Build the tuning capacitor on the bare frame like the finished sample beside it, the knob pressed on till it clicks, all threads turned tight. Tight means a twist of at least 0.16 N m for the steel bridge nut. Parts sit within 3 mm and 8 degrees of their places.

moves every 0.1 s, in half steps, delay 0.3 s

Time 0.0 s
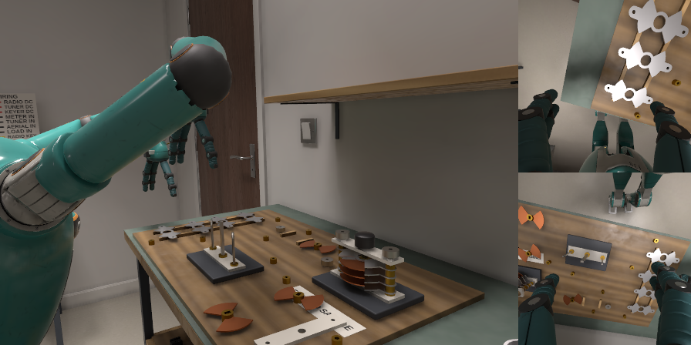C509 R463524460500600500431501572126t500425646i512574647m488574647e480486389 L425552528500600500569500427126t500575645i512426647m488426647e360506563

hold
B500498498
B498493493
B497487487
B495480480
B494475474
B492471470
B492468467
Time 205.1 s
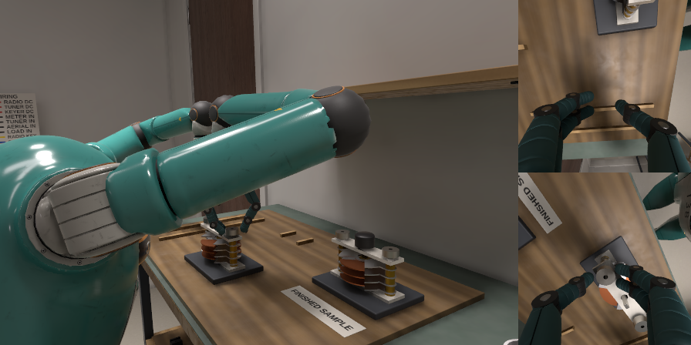C509 R485558437500600500401500487030t500476646i512523646m488523647e526504375 L466556499500600500406500465029t500524646i512477647m488478647e407513544

R500502500500380500500e504522507
R499500502500380500500
R498500501500380500500
R498500499500380500500
R498500499500388500500e502520509
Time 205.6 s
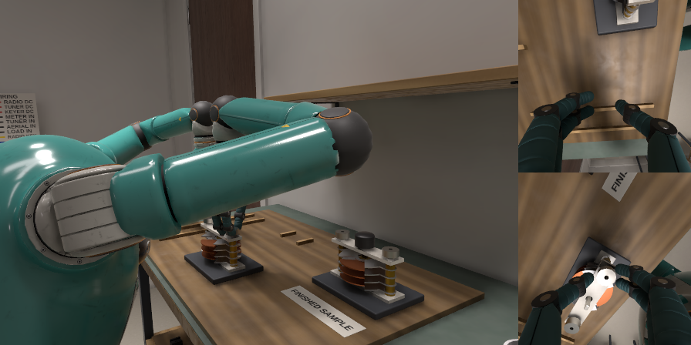C509 R484558438499600499468499405030t500476646i512523646m488523647e528511377 L466556499500600500406500465029t500524646i512477647m488478647e407513544

R500500500500430500500
R500500500500474500500
hold
hold
R500502500500504500500t500504500i500496500m500496500
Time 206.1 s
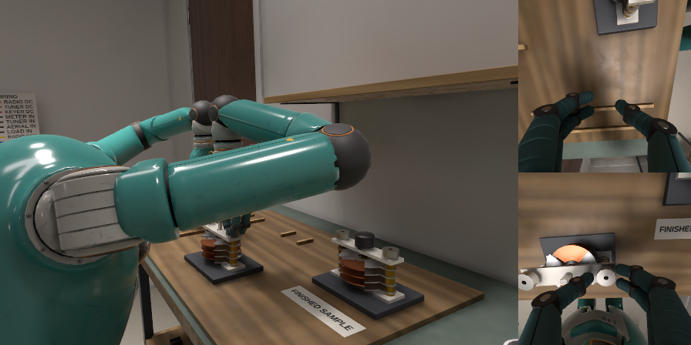C509 R484557438500600499552499414030t500476646i512523646m488523647e528516380 L466556499500600501406500465029t500524646i512477647m488478647e407513544

R500504500500510500500t500505500m500495500
R500504500500520500500t500505500i500496500m500495500
R500502500500532500500t500505500i500496500m500495500
R502500501500566500500t500505500i500496500m500499500
R502500501500600500500t500500499i500496500e499478489
R500500500500614500500t500503499i500499500m500496499
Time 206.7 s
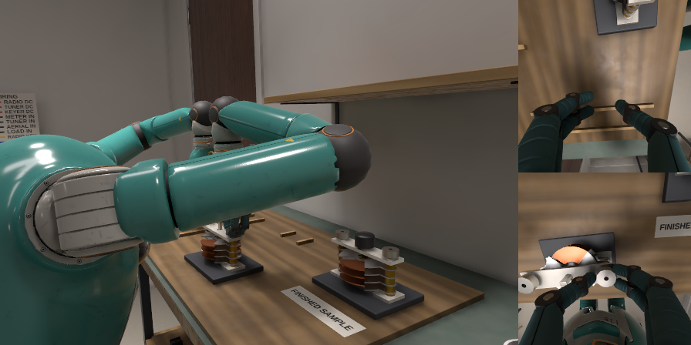C509 R484558438500600499545499411022t500480646i512519646m488520647e528517380 L466556499500600500406500465029t500524646i512477647m488478647e407513544

R501500498500620500500t500506498i500497499m500493498
R500500500500622500500t500507498e496472491
R500500500500620500500t500507497i500496498m500493497
R498500499500618500500t500505498i500497499m500494498
R498500499500620500500t500506498i500496499e492468491
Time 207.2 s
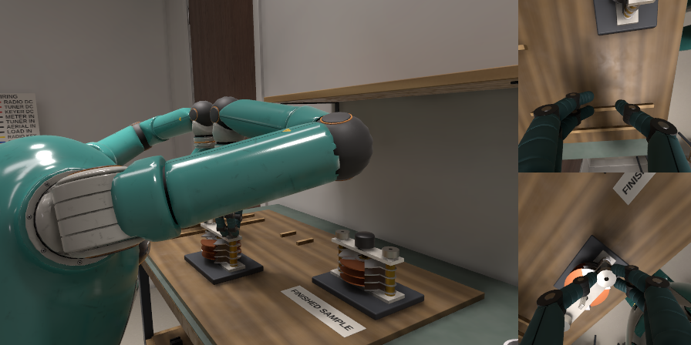C509 R485558438499600499461499408019t500482646i512517647m488519647e528512377 L466556499500600500406500465029t500524646i512477647m488478647e407513544

R498498501500622500500t500507497i500496498m500494498
R498498501500622500500t500508497i500495498m500493498
R499498502502620501500
R499498502502622499500m500494498e492472491
R499498502501620498500
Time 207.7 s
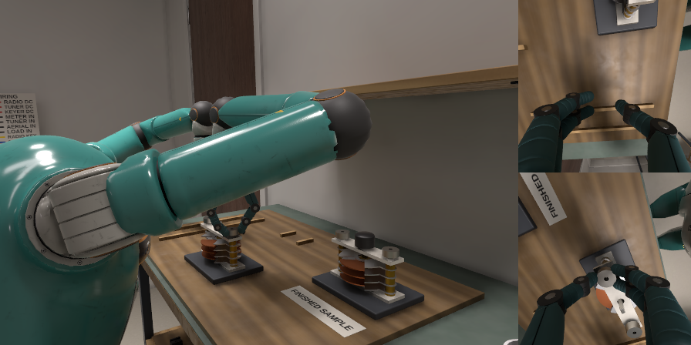C509 R485558437500600499400500495018t500482645i512517646m488518647e527504375 L466556499500600501406500465029t500524646i512477647m488478647e407513544

R499498504500618500500e488468497
R499498504502620501500
R499498504502622501500
R499498504500622500500e486468498
R499498504500620500500
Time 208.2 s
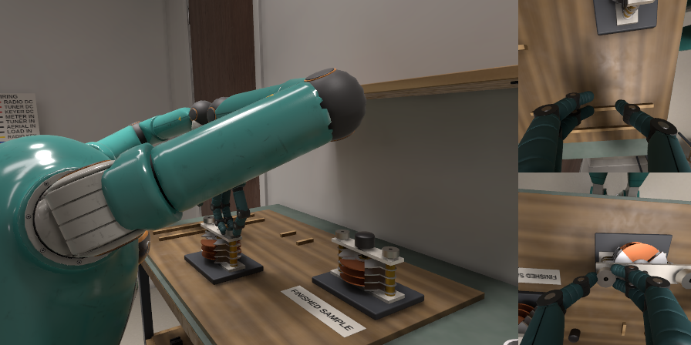C509 R484558437501600499451501587018t500482645i512516646m488518646e524497373 L466556499500600501406500465029t500524646i512477647m488478647e407513544

R499498504500620500500
R499498504500620500500e484468498
R499498504500620500500
R499498504501618498500
R499498504501620498500e482470499
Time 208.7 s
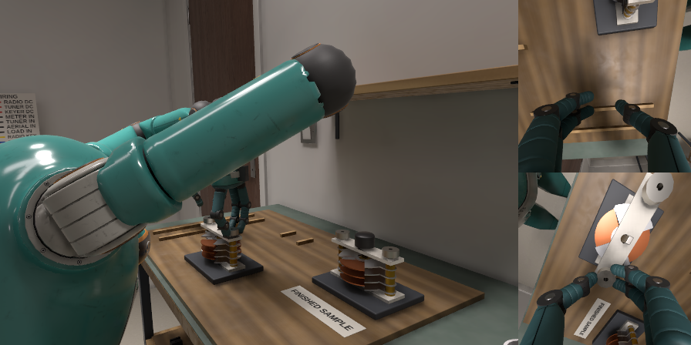C509 R484559437501600499558501582018t500482645i512516646m488518646e521490373 L466556499500600500406500465029t500524646i512477647m488478647e407513544

R499498502500620500500
R499498502502620501500e478468498
R499498502500610500500
R499498502500570500500
R499498502500526500500
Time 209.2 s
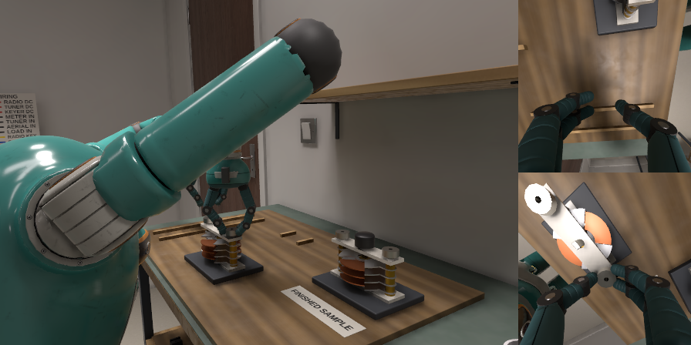C509 R484559438501600498599499483018t500483645i512517646m488519647e516482373 L466556499500600500406500465029t500524646i512477647m488478647e407513544

hold
hold
Rt500504499i500497499m500496499
R498496499500498500500t500499500i500499500m500499500
R498494499500484500500t500498500i500501500m500501500
R498496499500462500500t500497500i500503500m500503500
